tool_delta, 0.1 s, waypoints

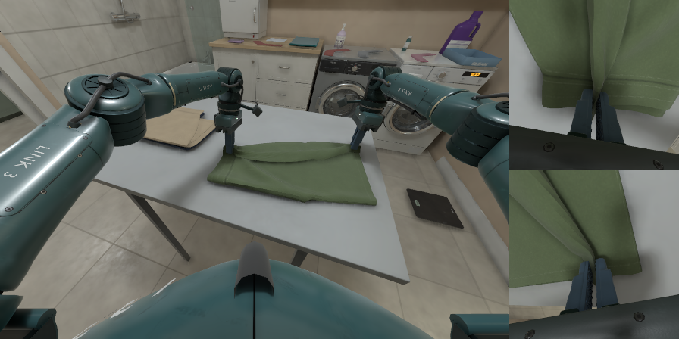R 352 362 486, -5 99 -15, 23 16 96, 7. L -84 360 462, -7 97 -21, -23 -22 -95, 7. Base. Head 0 45. Camera 1196, 0 71 71, 100 0 0

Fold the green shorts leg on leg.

R499502500500500500509 L500498500502500500509 B500500500 E505500
